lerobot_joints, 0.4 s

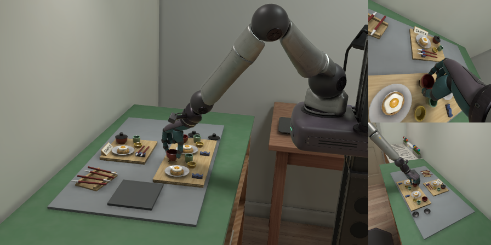R joints -50 56 -41 109 7 3 55, 547 68 57, 0 0 -100, 84 -53 1, 25, tips 15 19 124, 15 73 125, 7 45 63, -10 42 56, -22 42 51. Torso joints 775. Base. Camera 211 1467 689, 20 -92 -34, -98 -22 3
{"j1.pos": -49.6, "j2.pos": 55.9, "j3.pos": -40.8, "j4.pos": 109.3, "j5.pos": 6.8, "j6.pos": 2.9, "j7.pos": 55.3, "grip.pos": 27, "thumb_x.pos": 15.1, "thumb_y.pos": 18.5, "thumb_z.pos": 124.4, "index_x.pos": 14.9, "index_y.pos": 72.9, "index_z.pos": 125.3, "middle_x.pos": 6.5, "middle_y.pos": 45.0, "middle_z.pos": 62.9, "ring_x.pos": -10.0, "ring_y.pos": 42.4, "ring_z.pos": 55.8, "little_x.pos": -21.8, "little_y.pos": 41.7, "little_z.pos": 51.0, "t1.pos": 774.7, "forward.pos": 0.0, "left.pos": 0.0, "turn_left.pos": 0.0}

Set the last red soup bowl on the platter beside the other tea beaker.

{"j1.pos": -48.5, "j2.pos": 56.7, "j3.pos": -39.6, "j4.pos": 108.8, "j5.pos": 6.9, "j6.pos": 2.1, "j7.pos": 55.3, "grip.pos": 11, "thumb_x.pos": 16.0, "thumb_y.pos": 28.2, "thumb_z.pos": 123.2, "index_x.pos": 15.9, "index_y.pos": 63.7, "index_z.pos": 123.8, "middle_x.pos": 6.6, "middle_y.pos": 44.2, "middle_z.pos": 63.5, "ring_x.pos": -10.4, "ring_y.pos": 41.9, "ring_z.pos": 56.0, "little_x.pos": -21.3, "little_y.pos": 41.7, "little_z.pos": 50.9, "t1.pos": 774.7, "forward.pos": 0.0, "left.pos": 0.0, "turn_left.pos": 0.0}
